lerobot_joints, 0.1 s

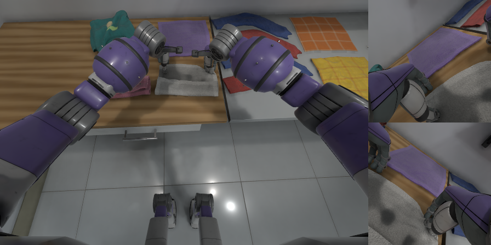R joints 78 25 -62 81 27 -67 51, 618 -98 779, -3 0 -100, 100 -1 -3, 0, tips 16 45 122, 21 57 126, 4 55 125, -13 51 122. L joints 73 16 -48 73 19 -69 40, 638 80 776, -3 0 -100, -100 1 3, 44, tips 15 -17 125, 21 -76 126, 4 -77 126, -13 -77 122. Torso joints 406. Base. Head 0 66. Camera 154 0 1262, 41 0 -91, 0 -100 0
{"right_j1.pos": 77.7, "right_j2.pos": 25.4, "right_j3.pos": -61.7, "right_j4.pos": 80.8, "right_j5.pos": 26.6, "right_j6.pos": -67.4, "right_j7.pos": 51.4, "right_grip.pos": 0, "right_thumb_x.pos": 16.5, "right_thumb_y.pos": 44.7, "right_thumb_z.pos": 122.0, "right_index_x.pos": 21.4, "right_index_y.pos": 57.4, "right_index_z.pos": 125.7, "right_middle_x.pos": 4.1, "right_middle_y.pos": 55.2, "right_middle_z.pos": 125.1, "right_ring_x.pos": -13.0, "right_ring_y.pos": 50.9, "right_ring_z.pos": 122.1, "left_j1.pos": 72.5, "left_j2.pos": 15.7, "left_j3.pos": -47.6, "left_j4.pos": 73.4, "left_j5.pos": 18.6, "left_j6.pos": -68.6, "left_j7.pos": 40.0, "left_grip.pos": 46, "left_thumb_x.pos": 15.0, "left_thumb_y.pos": -17.4, "left_thumb_z.pos": 124.9, "left_index_x.pos": 21.2, "left_index_y.pos": -76.2, "left_index_z.pos": 125.8, "left_middle_x.pos": 4.1, "left_middle_y.pos": -76.6, "left_middle_z.pos": 125.7, "left_ring_x.pos": -12.9, "left_ring_y.pos": -77.3, "left_ring_z.pos": 121.8, "t1.pos": 405.5, "forward.pos": 0.0, "left.pos": 0.0, "turn_left.pos": 0.0, "pan.pos": 0.1, "tilt.pos": 65.9}

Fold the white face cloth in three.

{"right_j1.pos": 77.7, "right_j2.pos": 25.3, "right_j3.pos": -61.7, "right_j4.pos": 80.6, "right_j5.pos": 26.7, "right_j6.pos": -67.3, "right_j7.pos": 51.4, "right_grip.pos": 0, "right_thumb_x.pos": 18.7, "right_thumb_y.pos": 67.2, "right_thumb_z.pos": 110.6, "right_index_x.pos": 20.1, "right_index_y.pos": 39.6, "right_index_z.pos": 117.7, "right_middle_x.pos": 4.7, "right_middle_y.pos": 46.6, "right_middle_z.pos": 120.9, "right_ring_x.pos": -13.0, "right_ring_y.pos": 51.2, "right_ring_z.pos": 122.0, "left_j1.pos": 72.5, "left_j2.pos": 15.6, "left_j3.pos": -47.7, "left_j4.pos": 73.0, "left_j5.pos": 18.6, "left_j6.pos": -68.3, "left_j7.pos": 40.0, "left_grip.pos": 45, "left_thumb_x.pos": 14.9, "left_thumb_y.pos": -18.2, "left_thumb_z.pos": 124.6, "left_index_x.pos": 21.3, "left_index_y.pos": -75.8, "left_index_z.pos": 125.6, "left_middle_x.pos": 4.1, "left_middle_y.pos": -74.6, "left_middle_z.pos": 125.7, "left_ring_x.pos": -12.9, "left_ring_y.pos": -75.3, "left_ring_z.pos": 121.8, "t1.pos": 405.4, "forward.pos": 0.0, "left.pos": 0.1, "turn_left.pos": 0.0, "pan.pos": 0.1, "tilt.pos": 65.8}
